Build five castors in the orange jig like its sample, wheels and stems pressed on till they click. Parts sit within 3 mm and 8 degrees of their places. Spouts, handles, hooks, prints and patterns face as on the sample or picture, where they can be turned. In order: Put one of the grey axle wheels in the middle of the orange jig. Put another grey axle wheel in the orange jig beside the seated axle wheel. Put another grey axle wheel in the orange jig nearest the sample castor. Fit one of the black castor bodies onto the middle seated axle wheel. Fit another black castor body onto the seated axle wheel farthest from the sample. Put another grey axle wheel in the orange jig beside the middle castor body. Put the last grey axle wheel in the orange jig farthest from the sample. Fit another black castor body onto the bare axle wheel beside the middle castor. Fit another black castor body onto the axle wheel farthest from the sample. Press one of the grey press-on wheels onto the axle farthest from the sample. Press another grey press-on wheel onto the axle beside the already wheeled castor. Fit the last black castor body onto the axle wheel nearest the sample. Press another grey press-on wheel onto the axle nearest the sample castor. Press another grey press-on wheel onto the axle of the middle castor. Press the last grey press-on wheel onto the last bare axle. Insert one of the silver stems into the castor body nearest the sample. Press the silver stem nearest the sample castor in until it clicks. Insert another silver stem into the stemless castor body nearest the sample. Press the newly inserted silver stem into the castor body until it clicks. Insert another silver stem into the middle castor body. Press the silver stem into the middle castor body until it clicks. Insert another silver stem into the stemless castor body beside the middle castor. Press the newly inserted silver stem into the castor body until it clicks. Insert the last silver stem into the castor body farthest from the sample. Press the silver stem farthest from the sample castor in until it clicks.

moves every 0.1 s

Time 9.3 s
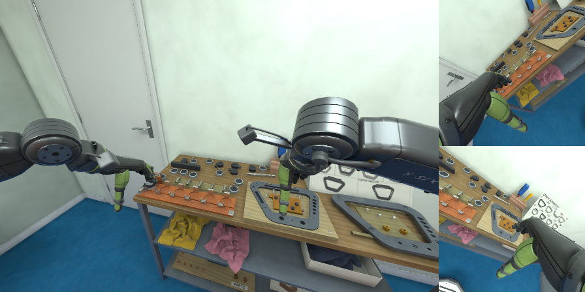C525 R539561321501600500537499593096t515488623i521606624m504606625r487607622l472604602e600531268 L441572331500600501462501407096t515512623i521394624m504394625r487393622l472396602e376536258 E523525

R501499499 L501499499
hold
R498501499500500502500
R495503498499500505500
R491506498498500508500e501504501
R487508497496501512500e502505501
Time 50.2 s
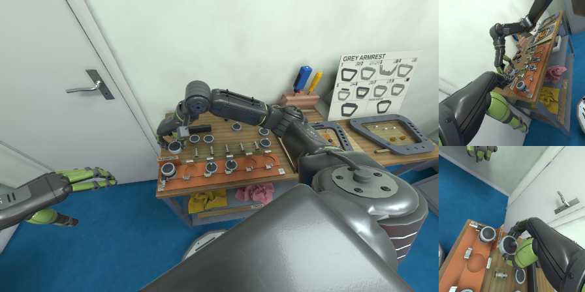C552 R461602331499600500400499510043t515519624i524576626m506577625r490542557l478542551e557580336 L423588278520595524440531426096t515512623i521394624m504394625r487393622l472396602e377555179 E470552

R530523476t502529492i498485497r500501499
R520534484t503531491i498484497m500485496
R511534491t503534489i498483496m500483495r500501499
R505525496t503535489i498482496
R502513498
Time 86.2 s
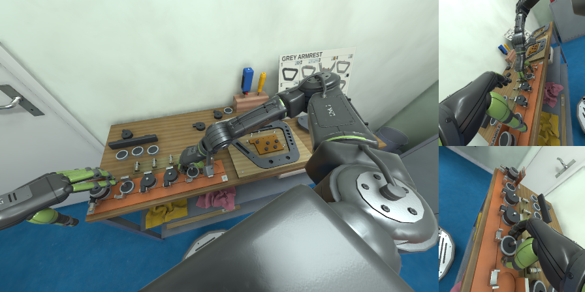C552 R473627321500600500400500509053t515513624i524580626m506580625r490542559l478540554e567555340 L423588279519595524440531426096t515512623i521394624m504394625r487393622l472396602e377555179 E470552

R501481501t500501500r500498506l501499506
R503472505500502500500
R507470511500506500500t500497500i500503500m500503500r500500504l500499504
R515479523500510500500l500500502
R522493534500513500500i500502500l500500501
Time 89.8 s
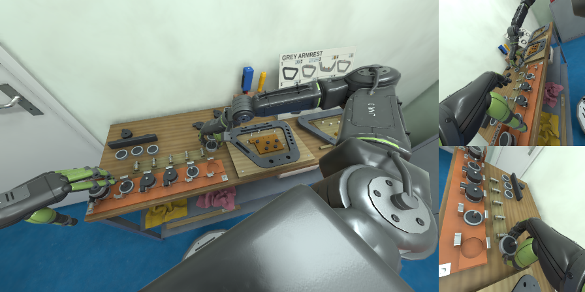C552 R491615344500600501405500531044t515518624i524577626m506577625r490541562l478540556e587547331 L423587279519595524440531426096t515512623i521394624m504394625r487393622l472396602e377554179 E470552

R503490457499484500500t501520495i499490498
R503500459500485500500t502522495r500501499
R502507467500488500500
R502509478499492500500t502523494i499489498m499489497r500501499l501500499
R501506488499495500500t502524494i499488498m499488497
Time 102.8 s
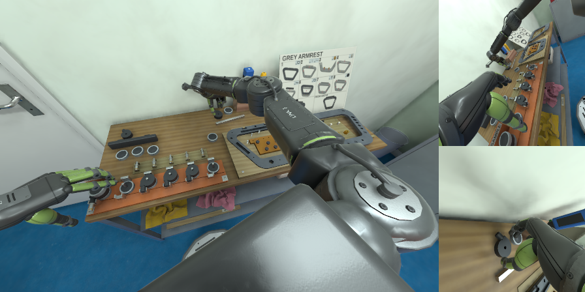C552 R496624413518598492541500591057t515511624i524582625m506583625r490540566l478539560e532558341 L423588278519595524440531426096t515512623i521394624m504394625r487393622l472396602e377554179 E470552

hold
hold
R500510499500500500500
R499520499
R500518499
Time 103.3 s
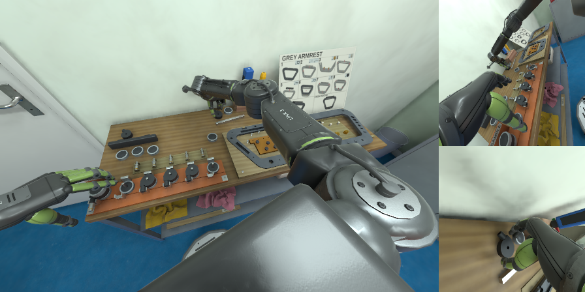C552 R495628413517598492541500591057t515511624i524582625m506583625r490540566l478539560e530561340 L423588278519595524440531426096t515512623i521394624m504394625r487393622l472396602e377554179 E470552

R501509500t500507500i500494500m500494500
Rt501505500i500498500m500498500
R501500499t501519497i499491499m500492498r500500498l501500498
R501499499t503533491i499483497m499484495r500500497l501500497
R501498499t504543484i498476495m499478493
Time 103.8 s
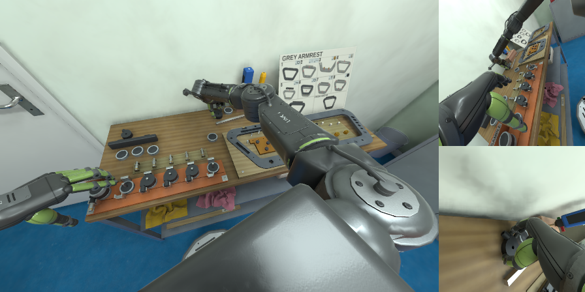C552 R495631413517598492541500591046t515518624i523579625m506578625r490540565l479539559e529563340 L423588278519595524440531426096t515512623i521394624m504394625r487393622l472396602e377554179 E470552

R501489497500498500500t504540485r500500497l501500497
R501480495500495500500t504542484i498475494m500477493r500500497
R501479486500488500500l501500498e531481507
R501483476500481501500r500500497l500500498e542481507
R501487468499476501500t505543483i498477494l500500498e547484503
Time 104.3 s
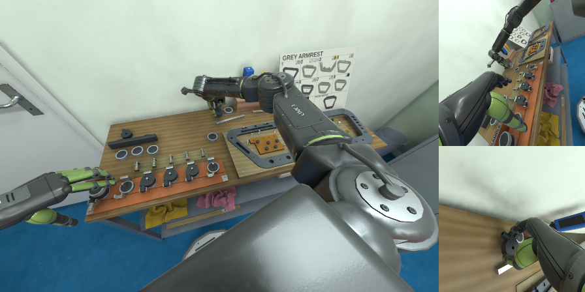C552 R495623408519598496525499597043t514519624i524577625m507577625r490540560l479539555e542555342 L424587278520595524440531426096t515512623i521394624m504394625r487393622l472396602e377554179 E470552

R500487461499471500500e548486499
R499488456499467500500t506541484i497478495m498479493r500501498l500501498e547486496
R499490454499466501500
R499491453499466501500t506540485i497479495m498480494
R499492453499467500500i498478495r499501499l500501499
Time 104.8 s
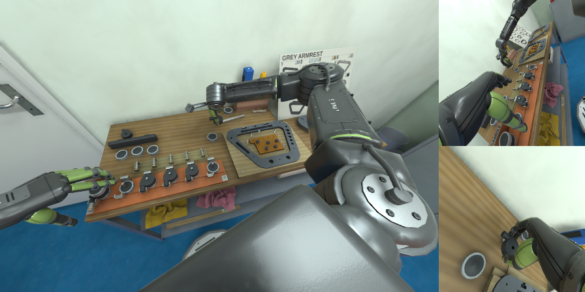C552 R494617386518598507467499594043t515519624i523577625m506577625r491541557l479540552e567549340 L423587278520595524440531426096t515512623i521394624m504394625r487393622l472396602e377554179 E470552

R498492454499467500500
R499493455499466501500e531495487
R499494455499466501500r500501499l500501499e529495487
R499494454499466500500e524496488
R499494454499466500500e522495488
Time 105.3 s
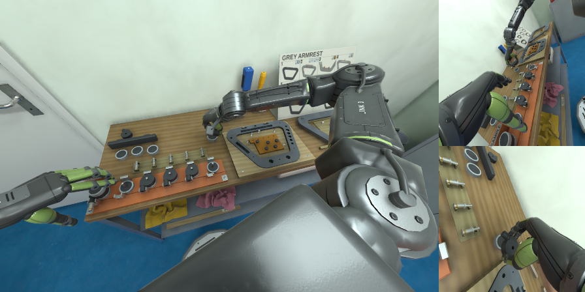C552 R493614362511598516418500557043t516519624i523577625m506577625r490542556l478542551e583547334 L423587279520595524440531426096t515512623i521394624m504394625r487393622l472396602e377554179 E470552

R500496455499466500500
R500497455499466500500
R499496455499467501500
R499498456498467501500
R500500459499469500500t503540485r500501500
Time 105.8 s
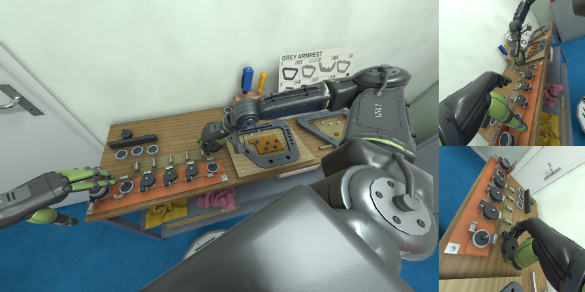C552 R493613338500598520400500499043t516519624i523577625m506577625r490542556l478542551e590546329 L423587279519595524440531426096t515512623i521394624m504394625r487393622l472396602e377554179 E470552

R500502464499472500500
R500504471499477500500
R500505482499485500500e496497503
R500503492499493500500
R500500498
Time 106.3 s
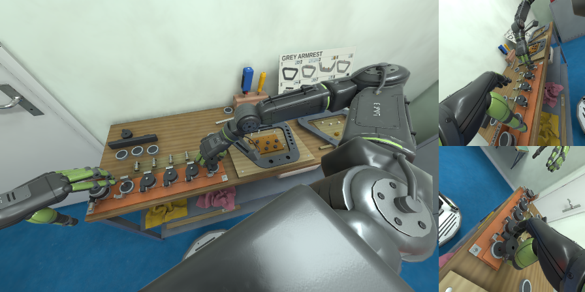C552 R492615326493598518407500464043t515519624i523577625m506577625r490543556l478542551e589545330 L423587279519595524440531426096t515512623i521394624m504394625r487393622l472396602e377554179 E470552

hold
hold
R502501498500504500500
R502504497500507500500
R502506497500506500500
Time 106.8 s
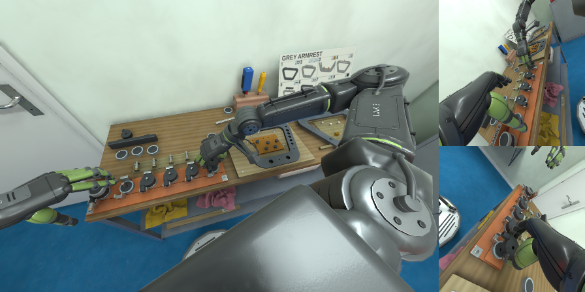C552 R493616325494598518405500470043t515519624i523577625m506577625r490543556l478542551e590546329 L423587279519595524440531426096t515512623i521394624m504394625r487393622l472396602e377554179 E470552

R501508498
R501512499
R501515500
R501514500
R500509499
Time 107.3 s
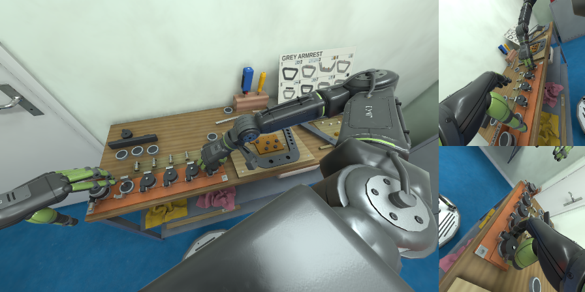C552 R493623325495598518404500471043t514519624i523577625m506577625r490543556l478542551e589549330 L423587279519595524440531426096t515512623i521394624m504394625r487393622l472396602e377554179 E470552

R500504499
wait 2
Rt503531491i499483497m500485496
Rt501511498i500494499m500495499
Rt500499500i500501500m500501500
Rt500497500i500503500m500503500
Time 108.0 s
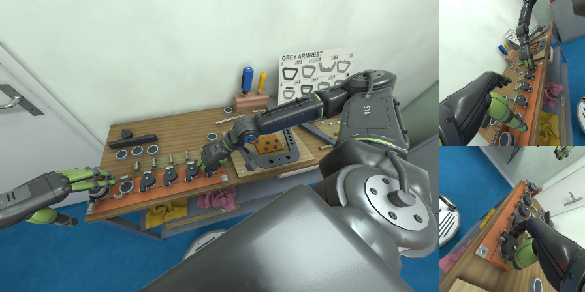C552 R493624325495598518404500471047t514517624i524579625m506578625r490543556l478542551e588549331 L423587279519595524440531426096t515512623i521394624m504394625r487393622l472396602e377554179 E470552

Rt500496500i500505500m500505500
Rt500494500i500505500m500505500r500499502l500498504
R501497499t500496500i500502500m500502500r500498506l500499503
R501487499t500499500i500497500m500498500r500499504l501498506
R501478503r500499503
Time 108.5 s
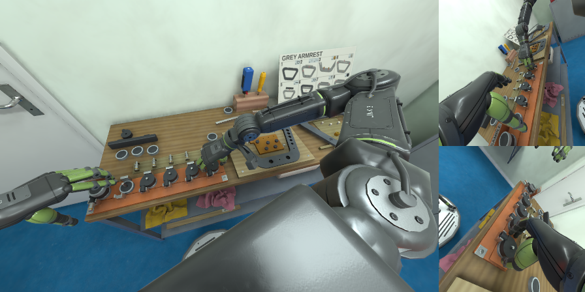C552 R493621325495598518404500471054t514512624i524581625m506581625r490541561l478540556e589548330 L423587279519595524440531426096t515512623i521394624m504394625r487393622l472396602e377554179 E470552

R503477519500505500500t501502500r500500502l500500503
R507483537501511500500r500499505l500500503
R510491548500513500500t501506500i500498500m500498500r500499504
R511498553500514500500t500501500i500499500m500499500r500500502e504497497
R510502554500515500500i500501500r500500501e498498501
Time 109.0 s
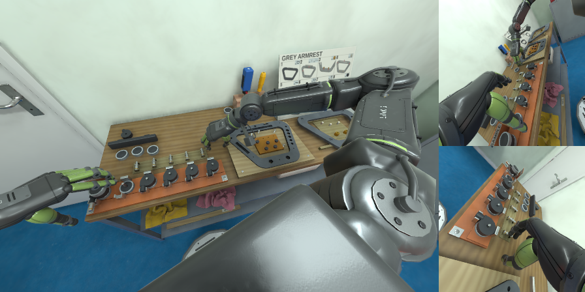C552 R497615347498598519400500492048t515516624i524579625m506579625r490540565l478539559e593546327 L423587279519595524440531426096t515512623i521394624m504394625r487393622l472396602e377554179 E470552

R510504555501515500500i500501500e496499503
R511505554501514499500e493500505
R511505554501515499500e490500507
R510506554500515500500e488500508
R510506553500514500500
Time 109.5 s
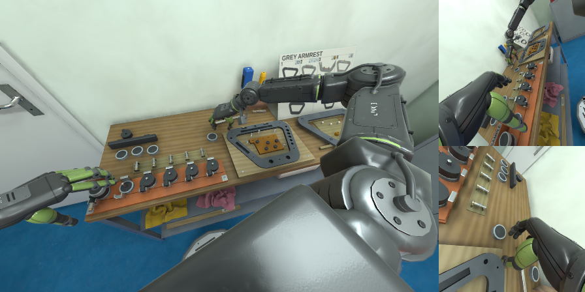C552 R503618377504598518402500519050t515514624i524580625m506579625r490540566l478539559e588545330 L423587279519595524440531426096t515512623i521394624m504394625r487393622l472396602e377554179 E470552

R511506553501514500500
R511506554501515500500
R511506554501515499500
R510506554501515499500
R510506551501514500500
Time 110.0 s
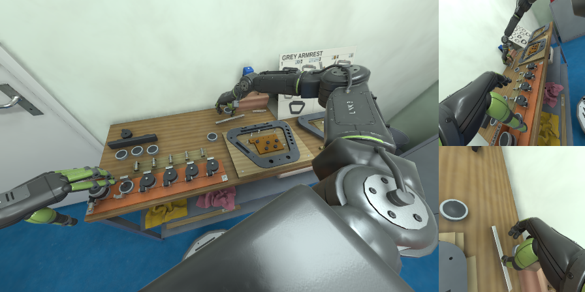C552 R508621406509598516411501545050t515514624i524580625m506579625r490540566l478539559e577549336 L423587278519595524440531426096t515512623i521394624m504394625r487393622l472396602e377554179 E470552

R509505549501513500500
R507504539501510500500
R505502528501507500500
R503501513501504499500
R501499503
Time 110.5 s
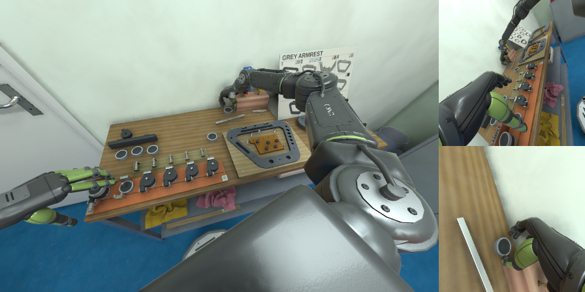C552 R511623421511598515418501557050t515514624i524580625m506579625r490540566l478539559e565555340 L423587278519595524440531426096t515512623i521394624m504394625r487393622l472396602e377554179 E470552

hold
hold
hold
hold
R501510500500496500500e494508501
R500520500500493501500e490515501
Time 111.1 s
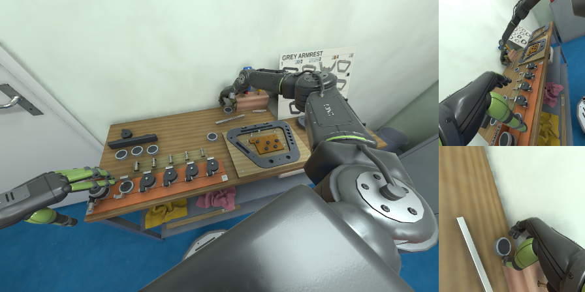C552 R511625422511598515417501556050t515514624i524580625m506579625r490540566l478539559e564556340 L423587278519595524440531426096t515512623i521394624m504394625r487393622l472396602e377554179 E470552

R500519500501495501500
R500510499501498500500
R500503499
hold
hold
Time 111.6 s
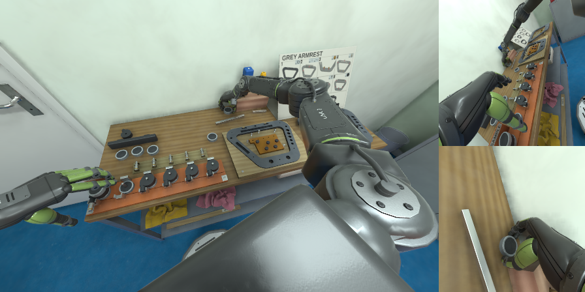C552 R511631422510598517414500552050t515514624i523579625m506579625r490540566l478539559e562560341 L423587278519595524440531426096t515512623i521394624m504394625r487393622l472396602e377554179 E470552

hold
Rt500510500i500490500m500490500
Rt501511499i500495500m500495499r500500499l500500499
Rt502526494i499488498m500489497r500500497l500500498
Rt504541486i498482495m500482493l501500497
R501495497t504543484i498479495m500479493r500500497
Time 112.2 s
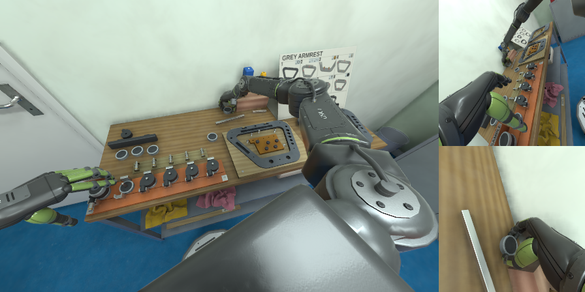C552 R511631422510598517414500552043t516519624i523576625m506577625r490540564l478539558e562560341 L423587278519595524440531426096t515512623i521394624m504394625r487393622l472396602e377554179 E470552

R501484495500499500500t504543483i498476494m499476492r500500497l501501498
R498476485500496500500r500500497l501500498
R494476468500493500500r500500497l500500498
R492480454500490500500t502537488i498481496m501480494r500500497l500500498
R491484448499489500500t502536488i498482496m501481494l500500498
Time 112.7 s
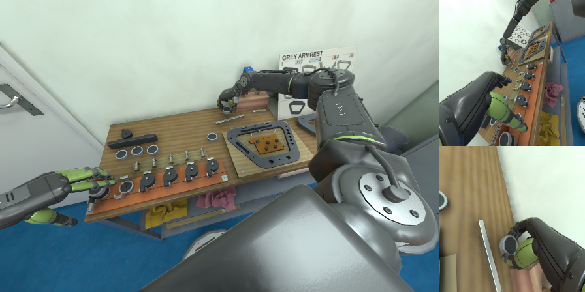C552 R509621410508598518410500543042t516519624i524575625m505576625r491540559l479540554e574551337 L423587278519595524440531426096t515512623i521394624m504394625r487393622l472396602e377554179 E470552

R490487447499489500500t503540485i498480495m501479493r500501498l500501498e526486488
R489489446499489500500t504544482i497478494m500477491l500501498e523487488
R489490446500488501500r499501499e520490489
R490492446499488500500r499501499l500501499e519497489
R490490445499489500500e516497490
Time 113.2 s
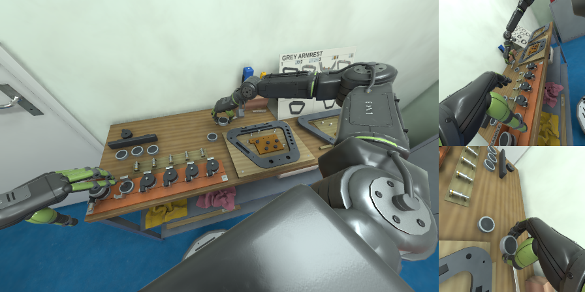C552 R503616382505598519403500523042t515519624i524575625m507576625r490541557l478541552e586546331 L423587278520595524440531426096t515512623i521394624m504394625r487393622l472396602e377554179 E470552

R490492446499489500500e514497491
R490493447500489501500r500501499e512498492
R489494446500488501500
R489494446499488500500t504541485i498479495m499478493r500501499
R490496446499489500500t503534489i498483496m499482494r500501499l500500499
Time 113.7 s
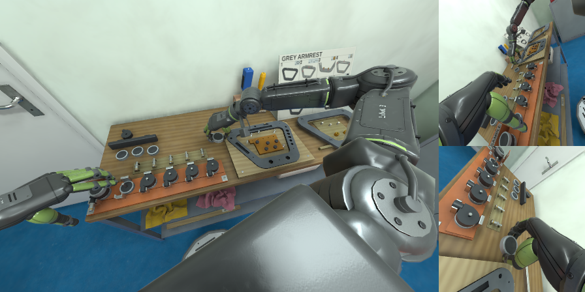C552 R497614353500598519400500502042t515519624i524575625m507576625r490542556l478542551e592546328 L423588279519595524440531426096t515512623i521394624m504394625r487393622l472396602e377554179 E470552

R490497447500489500500t504538486i498481495m499480493
R491499449500489500500t503537487
R492501457499491500500t503532490i498484497m500483495e495500504
R494505468499493500500e494500505
R497505480e495500504
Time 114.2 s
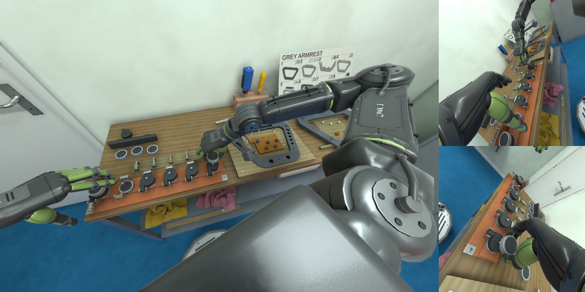C552 R493614329497598519401500484042t516519624i524575625m507576625r490543555l478542550e590545329 L423587279520595524440531426096t515512623i521394624m504394625r487393622l472396602e377554179 E470552

R499502491500498500500
hold
hold
hold
R502502501
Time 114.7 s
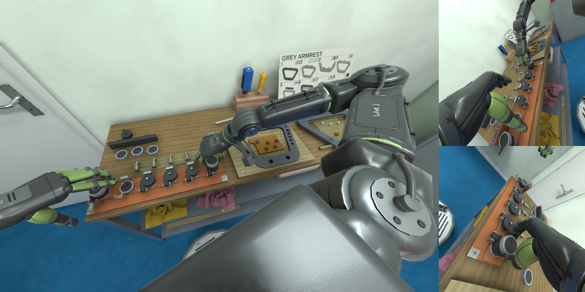C552 R492615327497598519402500483042t516519624i524575625m507577625r490543555l478542550e590546329 L423588279519595524440531426096t515512623i521394624m504394625r487393622l472396602e377554179 E470552

R502506501
R502507500
R501505499
R501505500
R501506500
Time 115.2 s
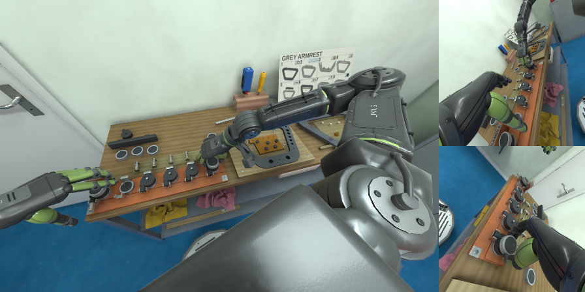C552 R493619327497598519402500483042t516519624i524575625m507577625r490543555l478542550e589547330 L423587279519595524440531426096t515512623i521394624m504394625r487393622l472396602e377554179 E470552

R500504499
hold
hold
R501504500
R501510500
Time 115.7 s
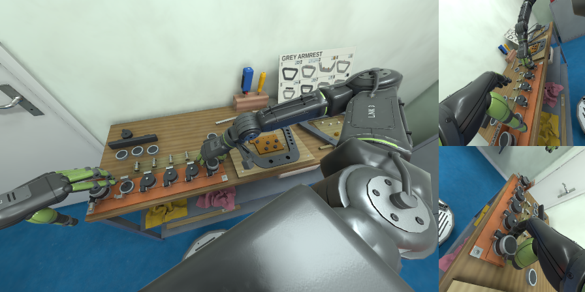C552 R493620327497598519402500483042t516519624i524575625m507577625r490543555l478542550e589548330 L423587279519595524440531426096t515512623i521394624m504394625r487393622l472396602e377554179 E470552

R501512500t502533489i497483496m499482494
R501513501t503538487i498481496m499481494
R502513501t504543484i498480495m499480493
Rt505545483i498479495m500479493
hold
hold
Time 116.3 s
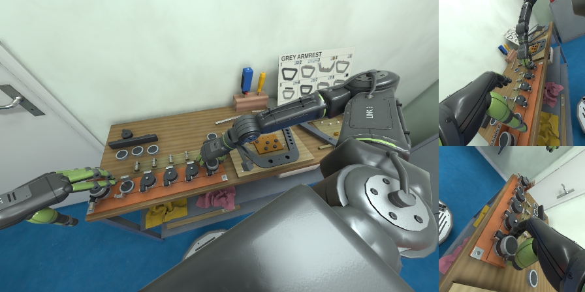C552 R492621328495598520402499483041t515518624i523573625m506574625r490543555l478542550e589549331 L423587279519595524440531427096t515512623i521394624m504394625r487393622l472396602e377554180 E470552

R503505502
R503499502t503535489i499484497m499484495
R502498502t501512498i499494499m500494498
Rt499498500i499500500m500500499
Rt499496500i499502500m500502500
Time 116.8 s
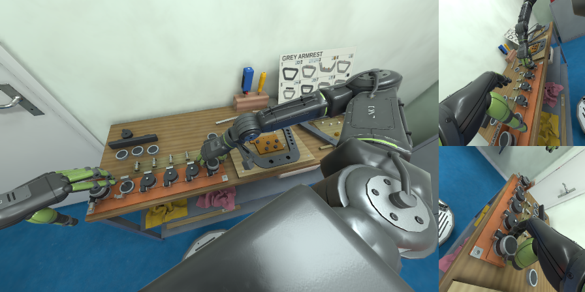C552 R493621327497598519402500483043t516518624i524575625m506576625r490543555l478542550e590548330 L423587279520595524440531426096t515512623i521394624m504394625r487393622l472396602e377554179 E470552

Rt499495500i500504500m500503500
Rt500495500i500505500m500504500r500498504l501498502
Rt500498500i500505500m500504500r500499504l501498505
Rm500501500r500498507l500499504
R500497499t500501500i500499500m500499500r500499504l500499506
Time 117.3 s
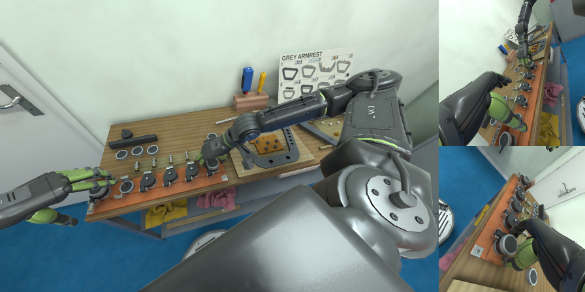C552 R493621327497598519402500483055t515512624i524582625m506582625r490541560l478540554e589548330 L423587279519595524440531426096t515512623i521394624m504394625r487393622l472396602e377554179 E470552

R500488500t500501500r500500502
R500480504499502500500r500500502l501499504
R499479519497505500500r500500502
R498483535495508499500t500497500i500503500m500503500r500500502
R497491546495510499500r500500502e494493504
